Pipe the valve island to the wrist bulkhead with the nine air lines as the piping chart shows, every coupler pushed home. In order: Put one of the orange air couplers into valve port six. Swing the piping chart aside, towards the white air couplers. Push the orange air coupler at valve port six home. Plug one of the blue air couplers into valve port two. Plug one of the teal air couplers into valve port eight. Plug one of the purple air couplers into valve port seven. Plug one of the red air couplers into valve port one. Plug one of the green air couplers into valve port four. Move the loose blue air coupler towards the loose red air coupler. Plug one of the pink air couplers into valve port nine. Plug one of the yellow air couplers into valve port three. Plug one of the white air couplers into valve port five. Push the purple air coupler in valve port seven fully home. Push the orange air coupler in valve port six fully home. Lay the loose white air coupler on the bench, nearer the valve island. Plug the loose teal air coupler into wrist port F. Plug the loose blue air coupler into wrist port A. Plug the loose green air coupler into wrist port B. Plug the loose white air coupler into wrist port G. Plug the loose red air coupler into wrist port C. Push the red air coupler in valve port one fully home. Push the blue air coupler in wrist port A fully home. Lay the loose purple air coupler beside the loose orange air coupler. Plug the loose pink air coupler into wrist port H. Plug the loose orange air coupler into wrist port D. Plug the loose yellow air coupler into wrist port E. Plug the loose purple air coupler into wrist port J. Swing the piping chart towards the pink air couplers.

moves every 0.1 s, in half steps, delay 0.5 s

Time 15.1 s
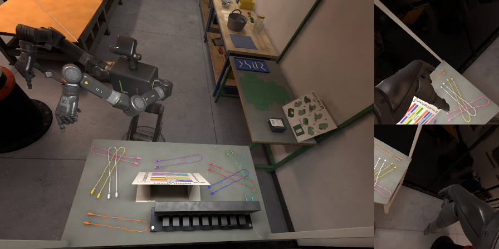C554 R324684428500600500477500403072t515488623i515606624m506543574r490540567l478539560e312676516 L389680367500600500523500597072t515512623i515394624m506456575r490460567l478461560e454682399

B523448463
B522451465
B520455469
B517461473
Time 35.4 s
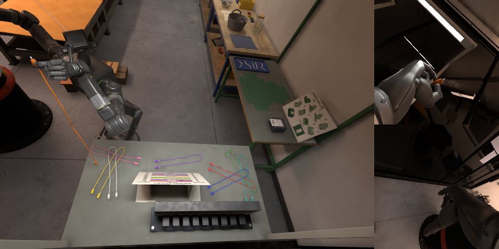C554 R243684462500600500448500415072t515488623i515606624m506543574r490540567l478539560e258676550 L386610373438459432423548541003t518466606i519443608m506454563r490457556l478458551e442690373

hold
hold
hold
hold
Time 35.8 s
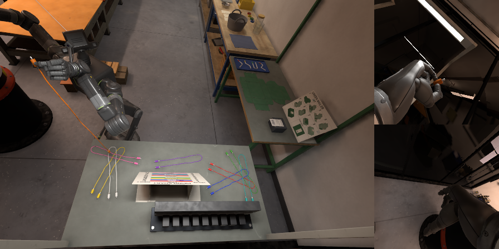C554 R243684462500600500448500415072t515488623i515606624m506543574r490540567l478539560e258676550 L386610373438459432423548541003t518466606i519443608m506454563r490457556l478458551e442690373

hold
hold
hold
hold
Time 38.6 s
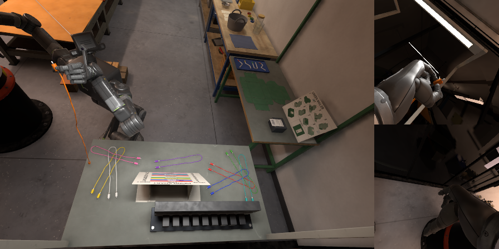C554 R259684450500600500454500411072t515488623i515606624m506543574r490540567l478539560e267675540 L408611370443459428420548536003t518466606i519443608m506454563r490457556l478458551e461691374

B482559539
B483554535
B485547531
B489538525
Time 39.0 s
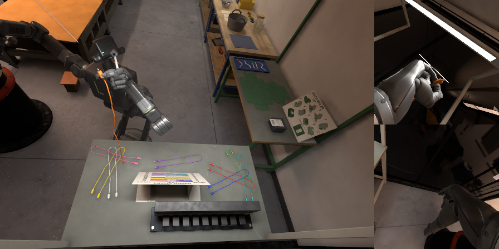C554 R289684431500600500465500406072t515488623i515606624m506543574r490540567l478539560e286676523 L446611370452459422417548526003t518466606i519443608m506454563r490457556l478458551e497690379

B492529519
B495518512
B497509506
B500507504
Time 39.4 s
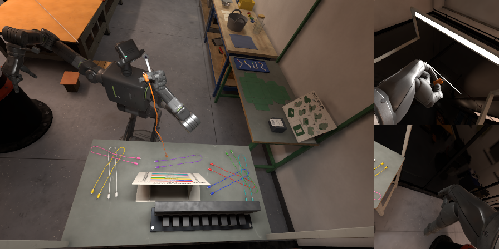C554 R321683417499600500475500403072t515488623i515606624m506543574r490540567l478539560e307676507 L484611374461459417414548517003t518466606i519443608m506454563r490457556l478458551e533690389

B501514508
B502525515
B502535522
B503544527
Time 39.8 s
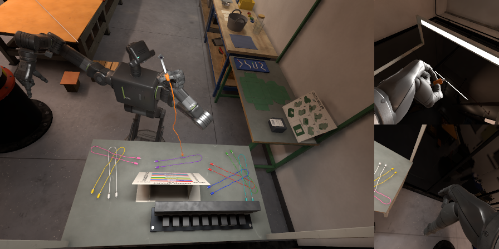C554 R335683412499600500480500402072t515488623i515606624m506543574r490540567l478539560e318677500 L500611377465459416413548513003t518466606i519443608m506454563r490457556l478458551e550690395

B503552531
B503558535
B502561537
B503563539
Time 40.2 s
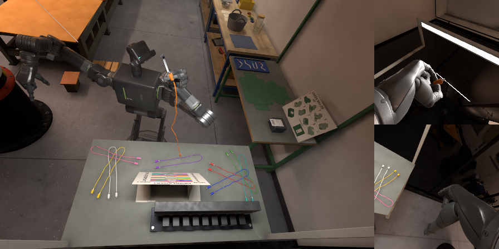C554 R341684407501600499483500401072t515488623i515606624m506543574r490540567l478539560e324676495 L506610377467459415413549510003t518466606i519443608m506454563r490457556l478458551e559690397

B503564539
B503563538
B502559536
B502554533
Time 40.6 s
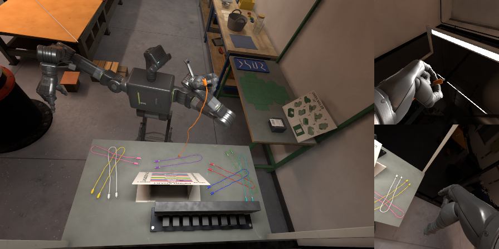C554 R372684392500600500493500400072t515488623i515606624m506543574r490540567l478539560e343676480 L540611378476459412412548502003t518466606i519443608m506454563r490457556l478458551e586690403

B502547529
B503539524
B502531519
Lt499493496 B501520512
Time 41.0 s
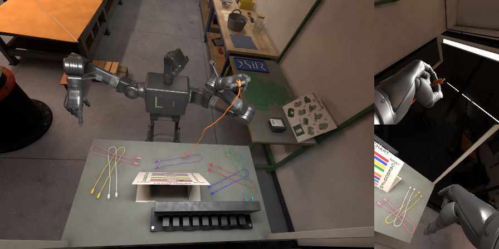C554 R407684378500600500504500400072t515488623i515606624m506543574r490540567l478539560e368676462 L576611383486459410413548492003t518466607i519443608m506454563r490457556l478458551e618690412

B501510506
hold
hold
hold
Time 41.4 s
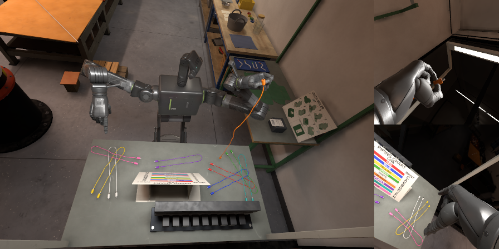C554 R434683371499600500512500401072t515488623i515606624m506543574r490540567l478539560e389676450 L602611390494459409414548485003t518466606i519443608m506454563r490457556l478458551e642690423

hold
hold
hold
hold
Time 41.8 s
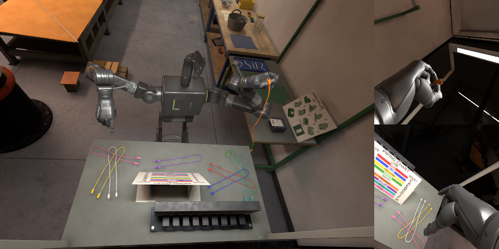C554 R438684370500600500514500401072t515488623i515606624m506543574r490540567l478539560e395677447 L606611391495459409414548483002t517466606i519443608m506454563r490457556l478458551e649690426

hold
hold
hold
E495500
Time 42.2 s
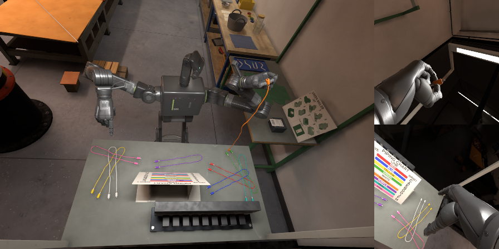C554 R438684370500600500514500401072t515488623i515606624m506543574r490540567l478539560e395676447 L605611391495459409414548483002t517466606i519443608m506454563r490457556l478458551e649690426

Lt501494497 E477500
E447500
E413500
E383500
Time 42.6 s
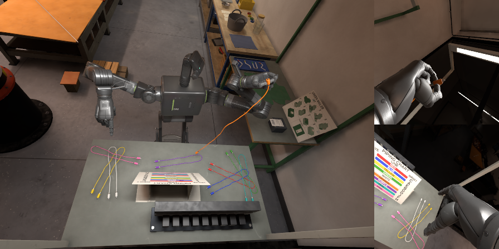C554 R438684370500600500514500401072t515488623i515606624m506543574r490540567l478539560e395676447 L605611391495459409414548483002t517466606i519443608m506454563r490457556l478458551e649690426

E362500
E352500
E355500
E371500
